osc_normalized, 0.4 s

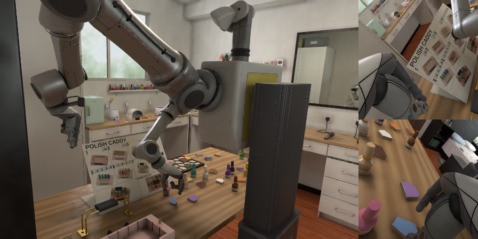R 300 66 55, -2 -2 -100, -67 -74 3, 25, tips 14 22 134, 16 79 135, 7 47 81, -11 44 72. L 405 453 330, 2 -2 -100, -75 66 -3, 0, tips 17 -41 133, 20 -54 135, 7 -47 74, -11 -44 65. Base. Camera -406 760 579, 69 -70 -19, -71 -71 3

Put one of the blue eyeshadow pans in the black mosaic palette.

[0.002, 0.003, -0.147, 0.008, -0.005, -0.044, 0.51, 0.000, 0.000, 0.000, 0.000, 0.000, 0.000, 0.000, 0.000, 0.000, 0.000, 0.000, 0.000, 0.000, 0.000, 0.000, 0.000, 0.000, 0.000, 1.00, 0.000, 0.000, 0.000, 0.000, 0.000, 0.000, 0.000, 0.000, 0.000, 0.000, 0.000, 0.000, 0.000, 0.000, 0.000]
